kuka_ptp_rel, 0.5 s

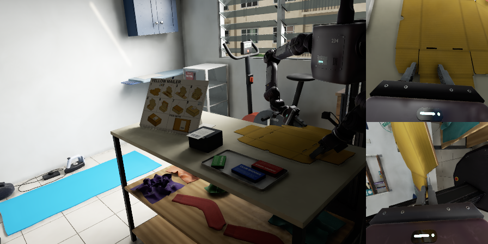R joints 6 74 -68 116 -31 28 93, 160 -108 762, -20 89 -41, 11 -39 -91, 5. L joints 42 80 -66 103 -46 20 35, 428 278 819, 17 -60 -78, -97 -26 -1, 56. Torso joints 700. Base. Camera 1218 1076 1337, -27 -91 -32, -94 32 -9

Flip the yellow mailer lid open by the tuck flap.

R: PTP_REL {A1 1.16, A2 -3.26, A3 -2.17, A4 2.64, A5 0.76, A6 -6.84, A7 1.60}
R: GRIP(0.0)
L: PTP_REL {A1 -0.16, A2 -0.43, A3 -0.20, A4 -0.68, A5 0.15, A6 0.04, A7 -0.40}
L: GRIP(55.5)
SET_base({forward -0.4, left -0.2, turn_left -0.01})
